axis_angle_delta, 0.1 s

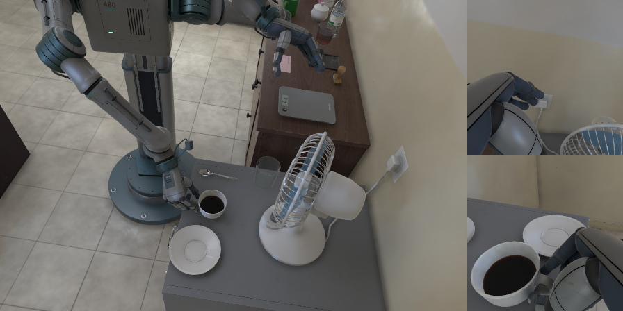R 563 241 45, 4 62 -79, 99 -10 -3, 11, tips 15 27 122, 15 68 123, 7 36 87, -9 31 78, -18 32 70. L 404 486 448, 75 17 -64, 13 -99 -12, 93, tips 15 10 122, 21 -103 119, 4 -105 123, -13 -106 119, -28 -102 98. Camera 1077 251 922, -63 10 -77, 3 99 11

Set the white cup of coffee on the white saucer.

right position: 0.0 0.0 0.0; gripper: 0.2; thumb: 0.0 0.7 -0.1; index: 0.1 -0.6 -0.1; middle: 0.0 0.0 0.0; ring: 0.0 0.0 0.0; little: 0.1 0.0 0.0
left position: 0.0 0.0 0.0
